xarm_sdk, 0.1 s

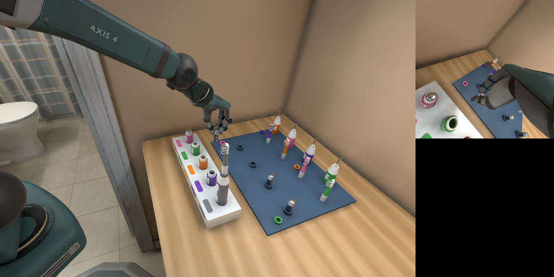R 531 -231 119, 1 0 -100, 89 -46 1, 6, tips 15 35 124, 21 57 125, 4 57 125. Base. Camera 53 -459 485, 70 38 -61, 49 -87 2
arm.set_servo_cartesian([530.8, -230.8, 118.6, 179.6, 0.1, 62.4])
arm.set_gripper_position(56)
arm.move_thumb(15.2, 35.5, 123.9)
arm.move_index(21.2, 56.8, 125.4)
arm.move_middle(3.6, 56.7, 125.2)
base.move(0.0, 0.0, 0.0)

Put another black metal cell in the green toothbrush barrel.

arm.set_servo_cartesian([496.9, -200.5, 131.5, 180.1, 0.2, 63.4])
arm.set_gripper_position(0)
arm.move_thumb(15.2, 44.4, 121.9)
arm.move_index(20.3, 50.8, 123.5)
arm.move_middle(3.8, 54.1, 124.2)
